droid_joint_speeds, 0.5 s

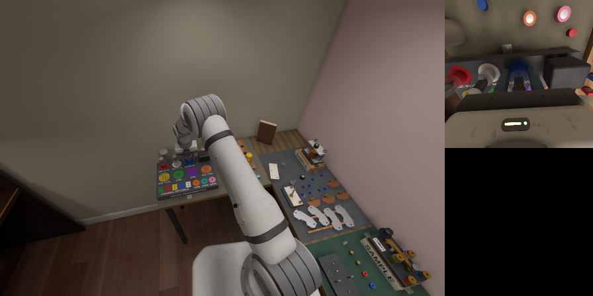R joints -24 59 79 0 42 17, 643 256 771, 0 0 -100, 12 -99 0, 39. Torso joints 496. Base. Camera 2 141 1528, 68 -8 -73, -11 -99 0

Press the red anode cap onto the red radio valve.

[0.00, -0.08, 0.03, 0.00, 0.05, 0.00, 0.59, 0.002, 0.000, 0.000, 0.000]
